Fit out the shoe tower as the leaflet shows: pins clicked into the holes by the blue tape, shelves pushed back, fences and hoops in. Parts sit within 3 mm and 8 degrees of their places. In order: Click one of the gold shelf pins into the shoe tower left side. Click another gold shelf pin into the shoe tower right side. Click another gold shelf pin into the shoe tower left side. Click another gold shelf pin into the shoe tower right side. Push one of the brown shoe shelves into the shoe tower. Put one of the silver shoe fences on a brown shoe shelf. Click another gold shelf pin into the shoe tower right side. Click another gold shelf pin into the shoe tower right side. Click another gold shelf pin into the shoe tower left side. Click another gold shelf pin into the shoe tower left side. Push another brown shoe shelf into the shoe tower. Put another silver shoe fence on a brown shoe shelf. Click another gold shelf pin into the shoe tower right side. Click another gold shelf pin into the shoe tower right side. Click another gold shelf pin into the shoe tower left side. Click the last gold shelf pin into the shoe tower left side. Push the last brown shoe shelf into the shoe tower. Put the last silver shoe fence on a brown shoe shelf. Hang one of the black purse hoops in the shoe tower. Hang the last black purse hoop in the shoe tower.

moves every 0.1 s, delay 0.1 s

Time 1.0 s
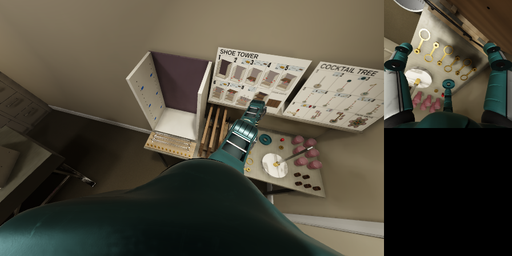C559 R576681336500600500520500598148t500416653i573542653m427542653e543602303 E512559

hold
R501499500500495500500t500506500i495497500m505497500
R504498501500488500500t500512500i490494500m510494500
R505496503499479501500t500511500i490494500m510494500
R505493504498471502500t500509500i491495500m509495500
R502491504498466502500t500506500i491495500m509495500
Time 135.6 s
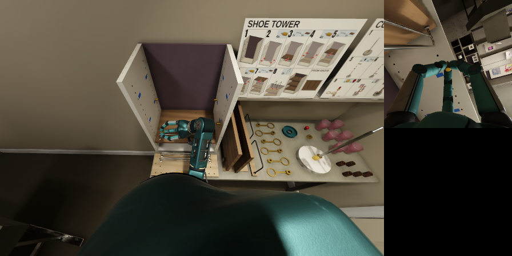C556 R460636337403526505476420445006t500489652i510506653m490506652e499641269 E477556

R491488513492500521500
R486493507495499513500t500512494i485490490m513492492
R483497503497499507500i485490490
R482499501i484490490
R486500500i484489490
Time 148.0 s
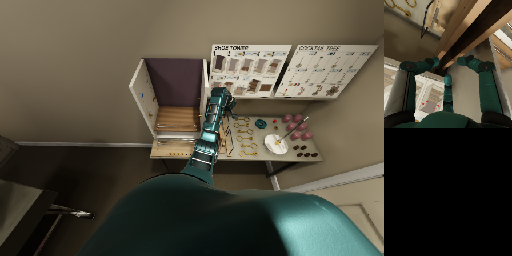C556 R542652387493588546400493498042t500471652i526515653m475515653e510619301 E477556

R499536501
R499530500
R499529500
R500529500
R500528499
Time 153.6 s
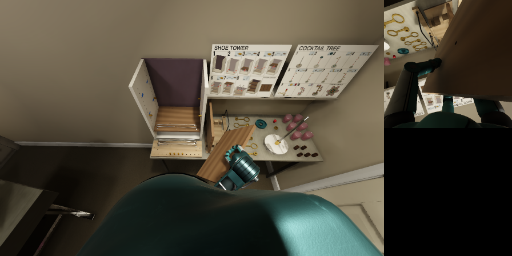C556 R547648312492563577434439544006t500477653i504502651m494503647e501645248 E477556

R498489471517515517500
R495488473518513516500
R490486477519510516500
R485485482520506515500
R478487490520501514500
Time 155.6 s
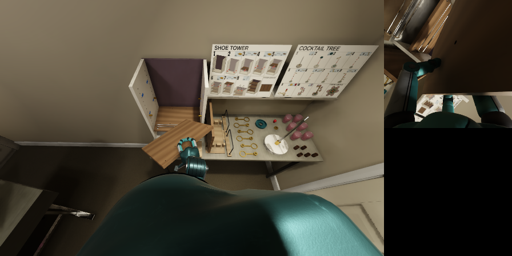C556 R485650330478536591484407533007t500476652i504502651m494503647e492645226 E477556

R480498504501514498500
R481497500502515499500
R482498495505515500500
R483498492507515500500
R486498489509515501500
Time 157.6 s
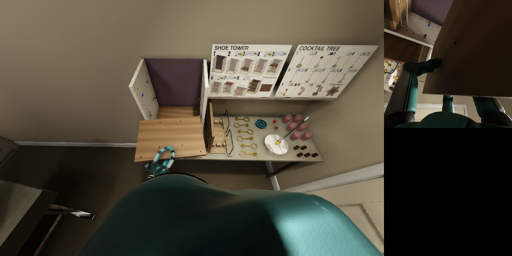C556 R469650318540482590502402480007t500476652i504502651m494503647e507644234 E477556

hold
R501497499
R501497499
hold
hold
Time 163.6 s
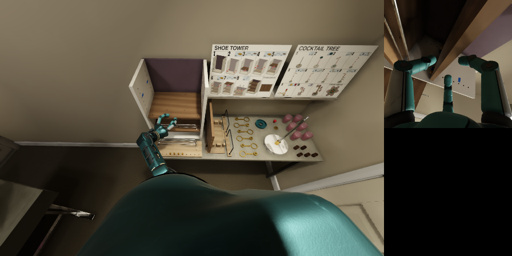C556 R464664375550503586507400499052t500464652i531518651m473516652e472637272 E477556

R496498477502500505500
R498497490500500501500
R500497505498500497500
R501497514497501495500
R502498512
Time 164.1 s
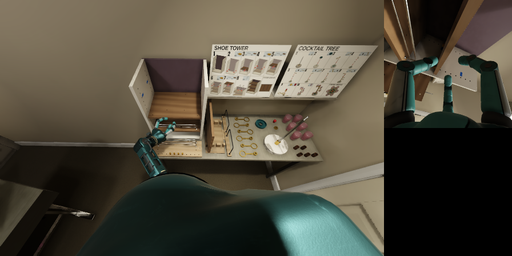C556 R462663369550504586510401499048t500467652i529516652m472516652e475641265 E477556

hold
hold
hold
Rt500498501i502501501m498501501
Rt500485504i512507504m487508504
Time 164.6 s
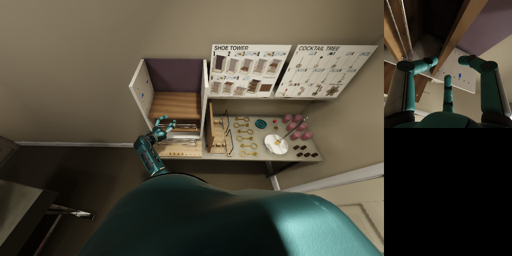C556 R463662371551504586509400500048t500467652i529516652m472516652e473639268 E477556

Rt500469504i528516504m471517504
Rt500460501i538522500m462522500
Rt500466497i533519497m467519496
Rt500478496
Rt500488497
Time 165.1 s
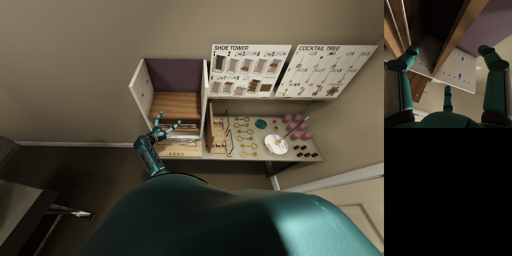C556 R463662371551504586509400500140t500423654i568539654m432539654e473639268 E477556

hold
hold
Rt500501500
R500500500500500501500t500512500i495497499m505497500
R501501499500501504500t500513500i491495499m510494500
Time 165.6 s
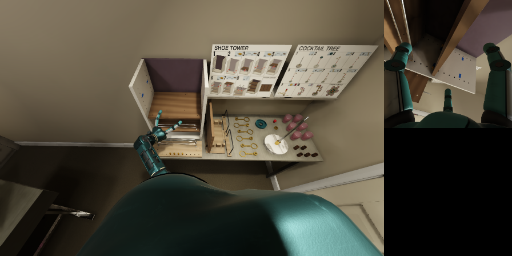C556 R463662371551504586509400500148t500416653i573542653m427542652e473639268 E477556

R502504497500502507500t500511500i491495500m510494500
R502505497499503509500t500507500i490494500m510494500
R502507496499504512500t500505500i490494500m510494500
R503508495499505515500t500505500i490494500m510494500
R504509494498506517500t500505500i490494500m510494500
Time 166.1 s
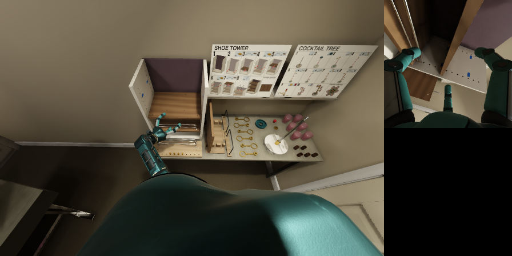C556 R464665369554514583526403500116t500432653i557533653m443533653e474640267 E477556

R504509494498507518500t500506500i490494500m510494500
R504510494498507518500t500507500i490494500m510494500
R504511494498507518500t500508500i490494500m510494500
R504511494498507518500t500509500i490494497m510494496
R503510494498508518500t500509500i490494492m510494491
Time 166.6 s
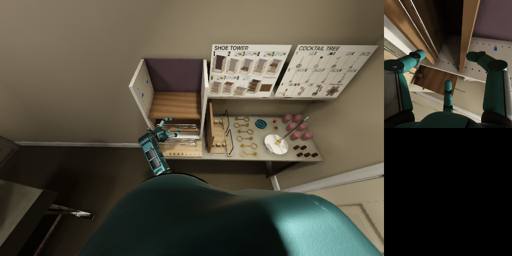C556 R466671366556536575556417498086t500442653i542524653m458524653e477641266 E477556

R503510495497508518500t500509500i490494488m510494487
R503511496497508518500t500510499i489494487m510494488
R503511496497508517500t500512492i490494491m510494492
R503511496496508517500t500512488i491495495m509495496
R503511497496509517500t500512486i492495499m508495499
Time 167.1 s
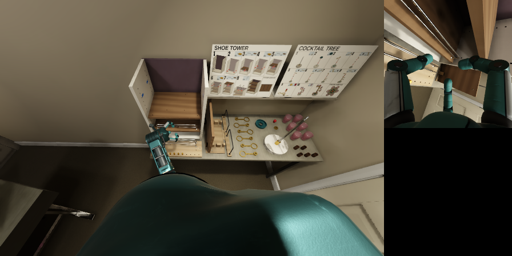C556 R467678363551558564580440491049t500459648i525515637m475515637e480642265 E477556

R502512497496509517500t500511491i495497500m505497500
R502512497496509517500t500509495i496497500m504497500
R502512498495509517500t500507499i496498500m504498500
R502513498495509517500t500505500
R502513499495509517500t500504500
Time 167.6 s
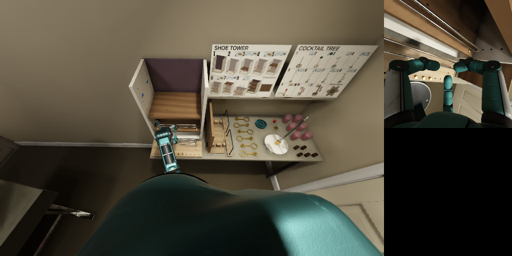C556 R468685361538577551592467480027t500474637i517510637m483510637e483642266 E477556

R502514499495509517500t500506500
R502514500495510516500
R502516499494510516500t500502498i497498498m503498498
R501518500494509516500t500502500i499500500m501500500
R501520501494509516500t500501500
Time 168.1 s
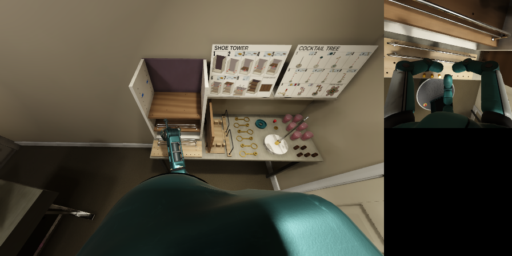C556 R468694360520591536593494465019t500480636i515509636m485509636e486641268 E477556

R501522501494510515500m499501501
R501522502494508513500
R501522502496506510500
R501519502497504506500
R500515501499502503500
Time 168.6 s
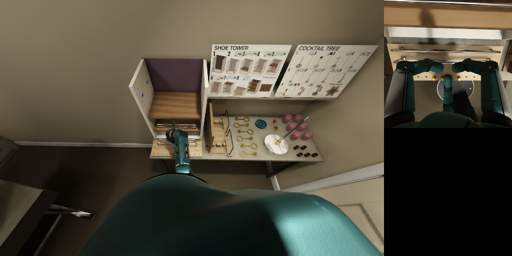C556 R468706360502597525587511451019t500481637i515509637m484509637e489640272 E477556

R500512501500501501500
R500511501
R500510502
R500510501
R500510501
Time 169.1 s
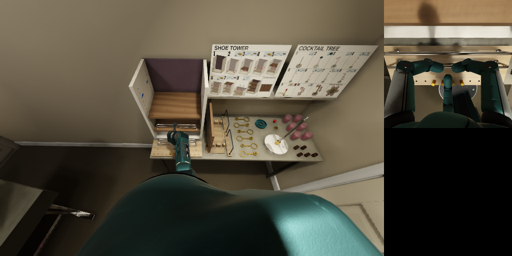C556 R468712361501597524586512450019t500481637i515509637m484509637e489639276 E477556

R500510501
R500510501
R500508501
R500506501
hold
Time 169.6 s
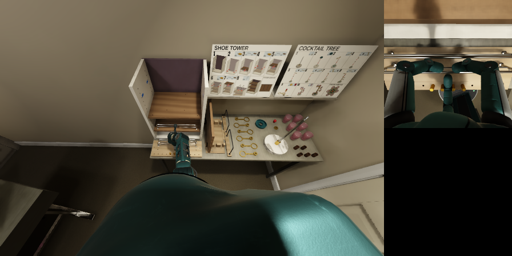C556 R468717362501597525586512450019t500481637i515509637m484509637e489637278 E477556

hold
hold
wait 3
R500501501
hold
hold
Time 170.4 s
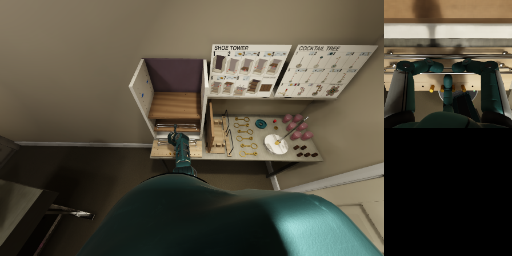C556 R468718362501597524586512450019t500481637i515509637m484509637e489637279 E477556

hold
Rt500505500i496497500m505497500
hold
Rt500505500i495497500
Rt500504500i495497500m505497500
Rt500504500i495497500m501500500
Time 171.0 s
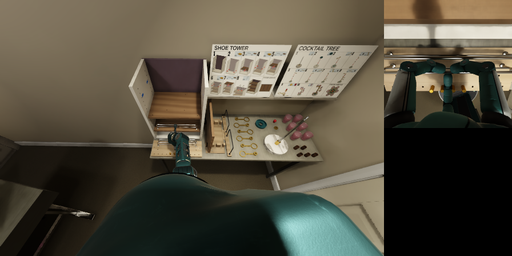C556 R468718362501597525586512450010t500486637i512507637m488507637e489637279 E477556

Rt500505500i495497499m500500499
Rt500505500i494497499
Rt500505500
Rt500501499i498499498m503498498
Rt500503496i494497494m507496495
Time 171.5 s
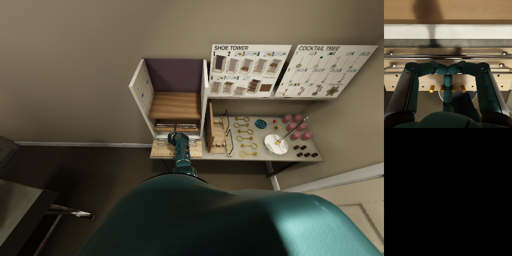C556 R468718362501597525586512450004t500492637i507504638m487507637e489637279 E477556

Rt500506494i491495491m511494492
hold
R499496500m510494493
R499489500
R500483500i491495493
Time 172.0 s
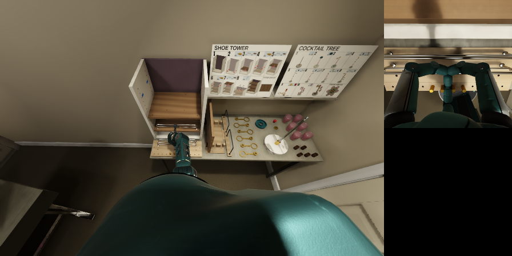C556 R468717362501597524586512450002t500493635i506504636m489507636e489637279 E477556

R501481499t500506496
R501475499501499500500
R500467497503498500500t500503498i494497496m507496496
R500458497504498499500t500502498i496498497m505497497
R499448499504498499500
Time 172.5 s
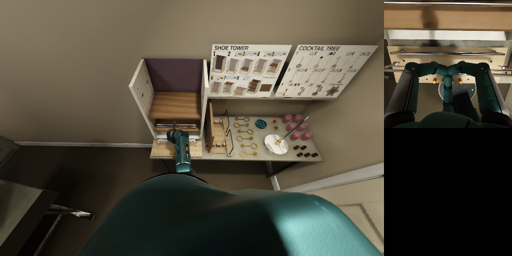C556 R468705361501596527586513451001t500493636i506504636m489507636e489640273 E477556

R499442504503499499500t500502498i496498497
R500441509
R500441515
R501442519499501501500
R501444522498502501500
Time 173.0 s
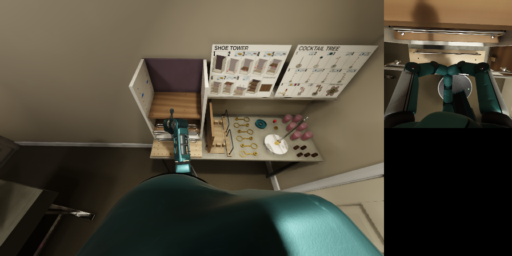C556 R468675365501595531587514453002t500492636i506504636m489507636e489639275 E477556

R501444525497502501500
R500448526497501501500
R500454527497501500500
R500465526497501500500
R501477523
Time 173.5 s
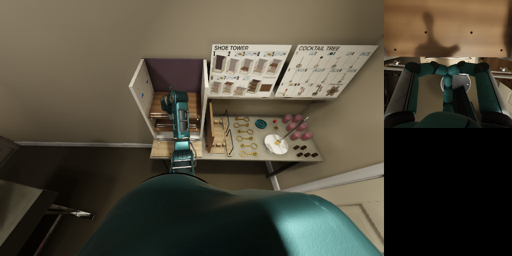C556 R469646378501596526586513450002t500492636i506504636m489507636e488626297 E477556

R501491517
R500503512500499500500
R500511507
R500514503500500500500
R500512500
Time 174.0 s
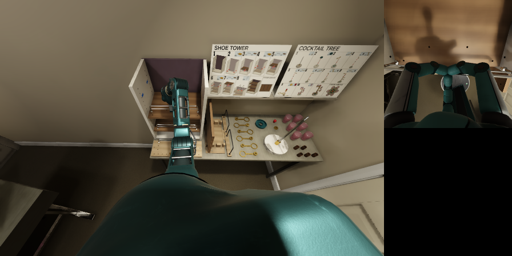C556 R469643387501597524586512450002t500492636i506504636m489507636e488618304 E477556

hold
R500501500
hold
hold
R500500499501499502500
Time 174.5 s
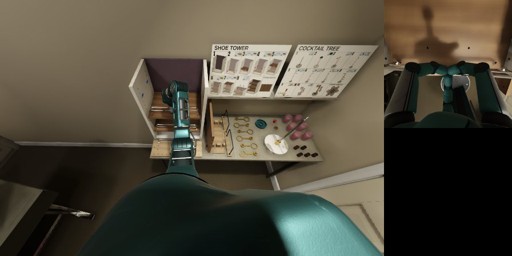C556 R469646387501597524586512450002t500492636i506504636m489507636e488619304 E477556

R500501499503497503500
R501502499503497503500
R501501499503497503500
hold
R500500500500499501500
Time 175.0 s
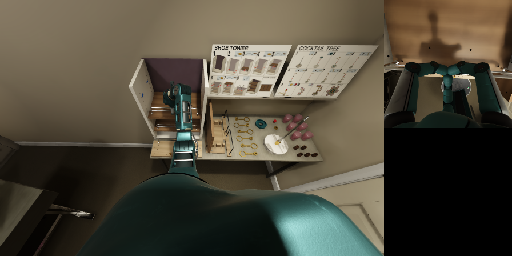C556 R469647387495596529587518455002t500492636i506504636m489507636e490621302 E477556

hold
hold
hold
R500501500
R500502500500500501500
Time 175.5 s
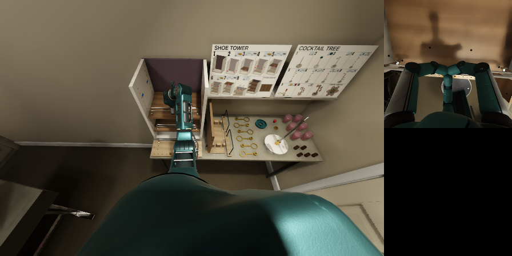C556 R469647387494596528587519455002t500492636i506504636m489507636e490621302 E477556

R500503500
R500504500
R500505500
R500505499
R500505499
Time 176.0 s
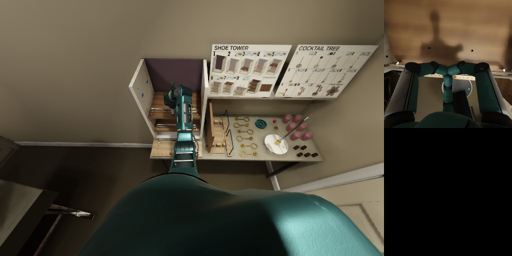C556 R469649387493596528587519455002t500492636i506504636m489507636e490621301 E477556

R499505499
R499505499
R499505499
R500504499
hold
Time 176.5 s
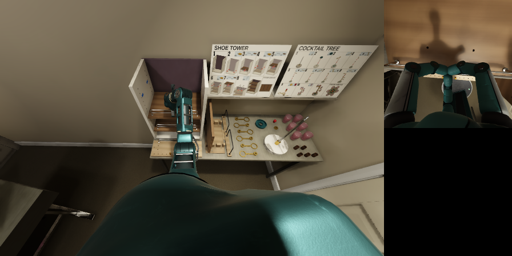C556 R468652386493596528587519455002t500492636i506504636m489507636e490622300 E477556

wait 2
Rm505497497
Rt500498499i500500498m502499498
Rt500493500i506504500m498501499
Rt500490501i509505501m496502500
Rt500491501i509505501m496503501
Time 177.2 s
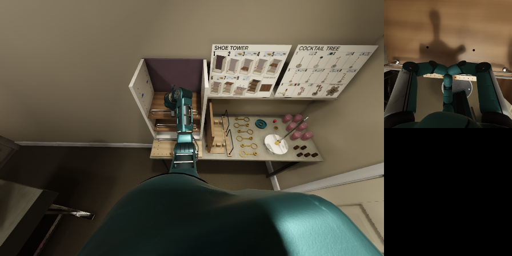C556 R469652386493596528587519455008t500488636i509505635m488507635e490623300 E477556

Rt500496501i507504501
Rt500499500i503502500
Ri501500500
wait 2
R499498500
R500492498
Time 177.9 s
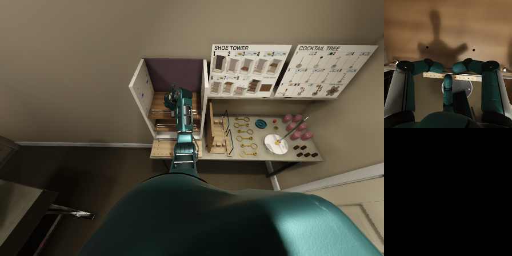C556 R469653386493596528587519455020t500482636i516509636m484509637e490623300 E477556

R501485497
R501480496
R501478496
R501479497
R501483498
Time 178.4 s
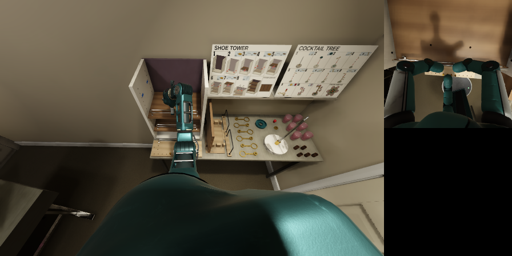C556 R469643385493596528587520455020t500482636i516509636m484509637e490622301 E477556

R500495500
R500504501
R499505500
R500502500
hold
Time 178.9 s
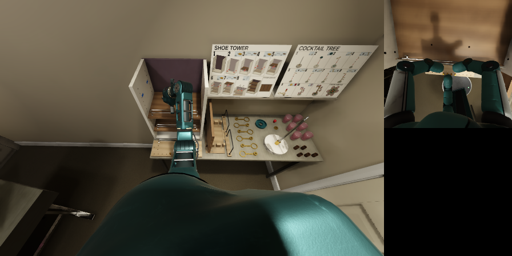C556 R469642384493596528587519455020t500482636i516509636m484509637e490621302 E477556

R500500500
Rt500499501i500500501m499500501
Rt500489509i509505509m491505509
Rt500469516i528516517m472516517
Rt500451516i546527516m454527516
Rt500449507i546526507m454526507
Rt500465500i532518499m468518499
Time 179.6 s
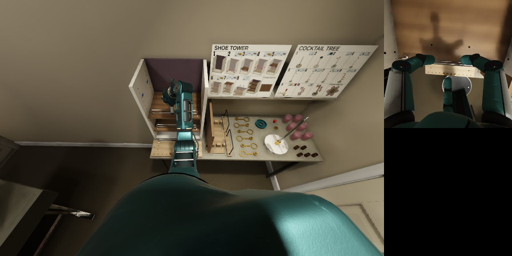C556 R469642385493596528587519455079t500452653i541524653m459524654e490621302 E477556

Rt500482497
hold
hold
hold
hold
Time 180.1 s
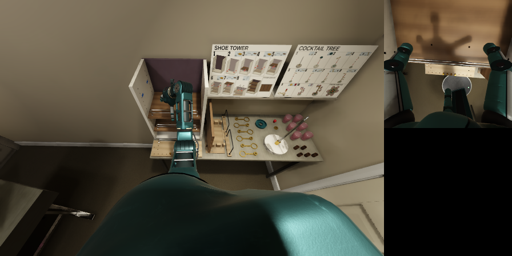C556 R469642385493596528587519455148t500416652i573542653m427542653e490621302 E477556

R500502495502494497500t500507500i497498500m503498499
R499505488505488493500t500513501i492495500m508495500
R498510481508481488500t500513500i490494500m509495500
R498513476510475484500t500509500i491495500m510494500
R499515474511472482500t500505500i491495500m509495500
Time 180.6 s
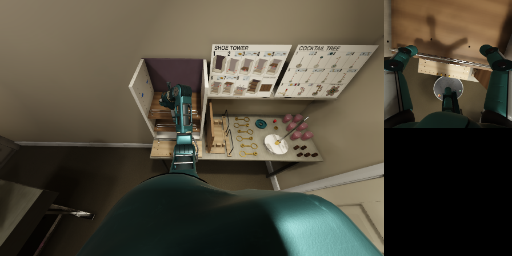C556 R469644380498594534595513472132t500427653i565538653m435538653e490624298 E477556

R499517474511471481500t500504500i491495500m509495500
R499519475511470481500t500504500i491495500m509495500
R500520475510470480500t500506500i491495500m509495500
R500522475509471480500t500507500i491495500m509495500
R500522476508471479500t500508500i490494500m509495500
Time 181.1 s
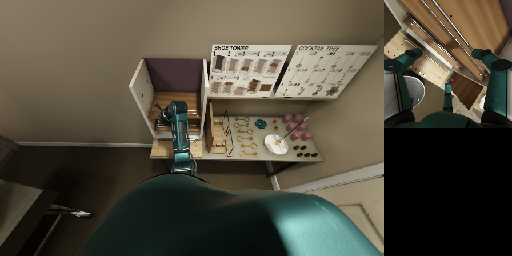C556 R469653367505584554594478525106t500436653i552530653m448530653e488635283 E477556

R500523476508471479500t500508500i490494500m510494500
R501524476507470479500t500508500i490494500m510494500
R501524476506470479500t500508500i490494500m510494500
R501524477505471479500t500507500i489494500m511494500
R500524477504470478500t500511500i489494500m511494500
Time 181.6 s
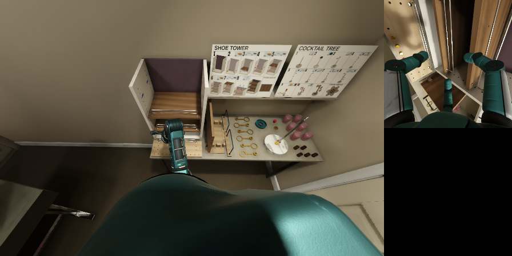C556 R469666354501573568552441562076t500448653i538522653m462522653e488642267 E477556

R501524477503470478500t500512500i489494500m511493500
R501524477502470479500t500512499i489493499m511493499
R501523477501470479500t500513499i488493499m512493499
R501522477500470478500t500513500i493496500m505497500
R501522477500470479500t500512500i496498500m504497500
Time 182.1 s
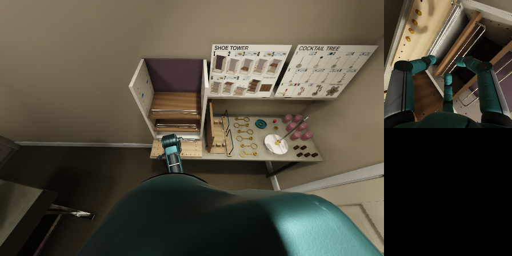C556 R469679341491571570486429570039t500465652i521512652m479512652e489645252 E477556

R501522477499470479500t500512500i497498500m503498500
R501522477499470479500t500501499i496498498m505497498
R501521478499470479500t500503498i491495496m509495496
R502521478498470479500t500503500i499500500m501500500
R502521478497470479500t500504500i499499500m501499500
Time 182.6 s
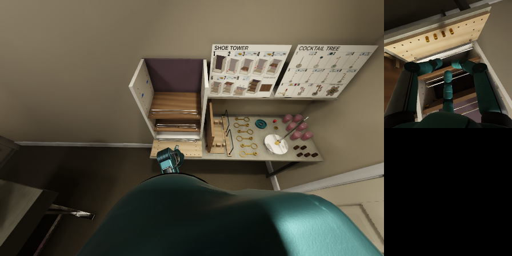C556 R470691328482577561427448544020t500477652i514508651m486508651e493646241 E477556

R502521478497470479500t500505499i497498499m503498499
R501520479497470479500t500500501i502501501m498501501
R501520478497470479500t500500501i500500501m500500501
R502520478497469480500t500503499i497498499m503498499
R502519478496469480500t500501500i502501501m498501501
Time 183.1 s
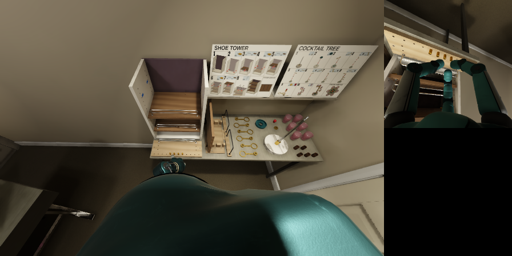C556 R471702316485587546401485495015t500482652i513508651m487508651e498645233 E477556

R502518479497470481500i503502501m497502501
R502517480497473483500
R502513484498479487500
R501509490499485492500
R501504495499492496500
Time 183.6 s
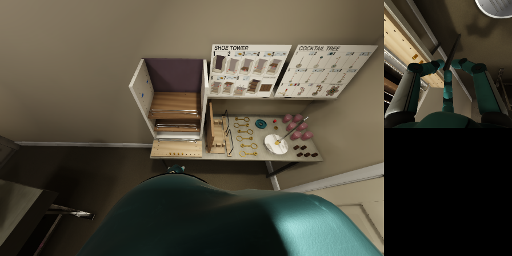C556 R472712305494594535417515446018t500483652i515509652m485509652e504644228 E477556

hold
R500500500
hold
B501500500
B508500500
B522500500
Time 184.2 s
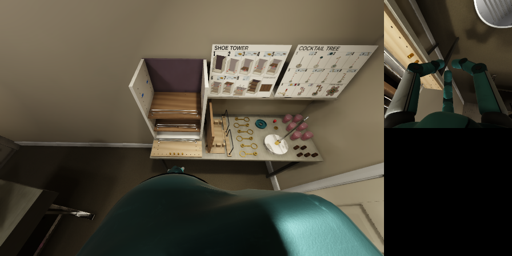C556 R473713304495594534422517440018t500483652i515509652m485509652e505644228 E477556

B537500500
B548500500
B555500500
B557500500
B554500500
